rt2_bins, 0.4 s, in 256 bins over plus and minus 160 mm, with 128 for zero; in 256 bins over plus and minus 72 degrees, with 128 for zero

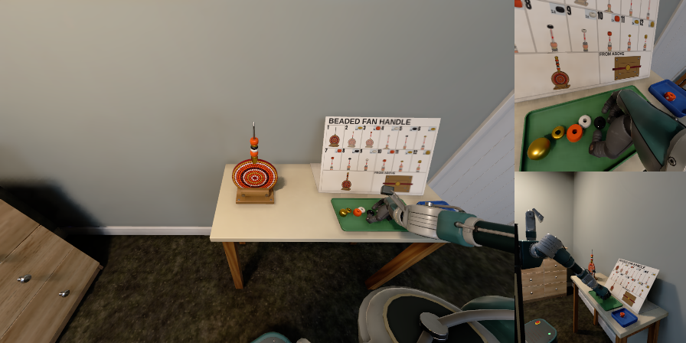R 292 -575 5, 39 17 -90, 37 -93 -1, 21, tips 16 22 106, 17 72 108, 6 43 74, -10 40 66, -22 39 60. Base. Head -25 42. Camera 126 -41 554, 67 -31 -67, -42 -91 0

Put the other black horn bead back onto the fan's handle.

0 128 128 127 127 128 127 217 129 132 128 129 124 128 128 128 128 128 128 128 128 128 128 128 128 128 128 128
